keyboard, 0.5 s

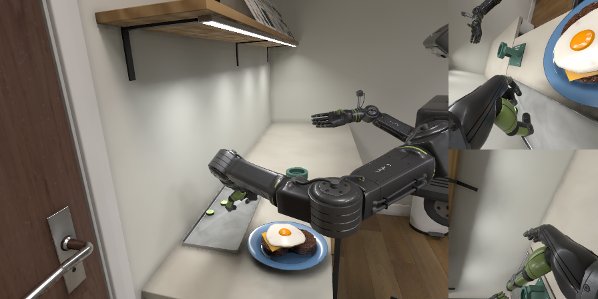R 440 264 1284, -80 -15 -58, -59 29 75, 96, tips 15 -12 123, 21 106 124, 4 106 125, -13 107 122, -28 104 102. L 21 437 799, -27 91 31, -77 -1 -63, 25, tips 16 -19 107, 16 -74 108, 6 -44 74, -10 -40 66, -21 -40 59. Base. Camera 518, -2 30 96, 100 7 0

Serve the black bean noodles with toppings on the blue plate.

L> a67 f6 w65 i2 q19 j2 x1 thumb 0 -1 -1 index 0 -1 -1 middle 0 0 1 little 0 1 0
